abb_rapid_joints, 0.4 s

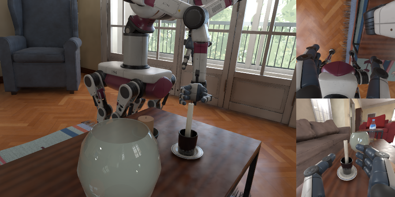R joints 114 -14 0 73 81 96 87, 646 -342 173, 38 -93 4, -93 -38 1, 52, tips 0 -36 145, 23 34 146, 0 34 146, -23 34 146. L joints 139 2 61 119 85 60 26, 459 -35 247, 0 0 -100, 0 -100 0, 126, tips 0 76 145, 23 -74 147, 0 -74 147, -23 -74 147. Torso joints 7. Camera 1004 -1090 424, -59 75 -31, 78 63 5
T_ROB_R: MoveAbsJ [113.6,-14.2,0.1,73.2,81.4,95.6,86.6], vmax, fine, tool0;
T_ROB_R: g_MoveTo 52.2;
T_ROB_R: Set_thumb [0.0,-35.7,145.0];
T_ROB_R: Set_index [23.0,34.4,146.4];
T_ROB_R: Set_middle [0.0,34.1,146.5];
T_ROB_R: Set_ring [-23.0,34.1,146.5];
T_ROB_L: MoveAbsJ [138.6,1.8,61.2,118.5,85.1,60.4,25.5], vmax, fine, tool0;
T_ROB_L: g_MoveTo 126.1;
T_ROB_L: Set_thumb [0.0,75.7,144.9];
T_ROB_L: Set_index [23.0,-74.1,146.5];
T_ROB_L: Set_middle [0.0,-74.1,146.5];
T_ROB_L: Set_ring [-23.0,-74.1,146.5];
Set_torso [7.5];

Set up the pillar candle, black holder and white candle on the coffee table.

T_ROB_R: MoveAbsJ [113.8,-14.5,0.3,73.3,81.8,96.1,86.5], vmax, fine, tool0;
T_ROB_R: g_MoveTo 55.3;
T_ROB_R: Set_thumb [0.0,-37.5,145.0];
T_ROB_R: Set_index [23.0,34.7,146.4];
T_ROB_R: Set_middle [0.0,35.7,146.5];
T_ROB_R: Set_ring [-23.0,35.6,146.5];
